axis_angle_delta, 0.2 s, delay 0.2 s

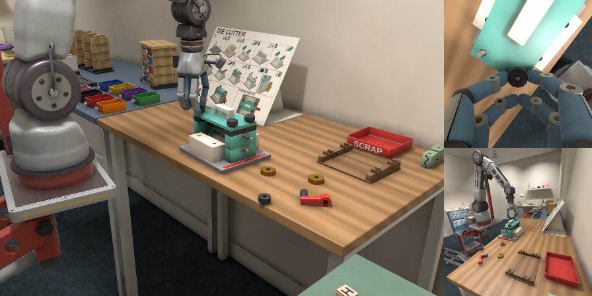R 671 63 944, 0 0 -100, -74 -68 0, 22, tips 17 -19 146, 18 19 147, -18 6 143, -18 -6 143. Base. Camera 182 -938 1279, 46 80 -38, 87 -50 0

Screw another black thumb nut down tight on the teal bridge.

position: 0.0 0.0 1.1; rotation: -0.09 -0.15 -0.98 0.2; gripper: 2.6; thumb: 0.0 -0.3 -0.1; index: 0.0 0.2 -0.1; middle: 0.0 0.3 -0.1; ring: 0.0 -0.3 -0.1
base: 0.0 0.0 0.0
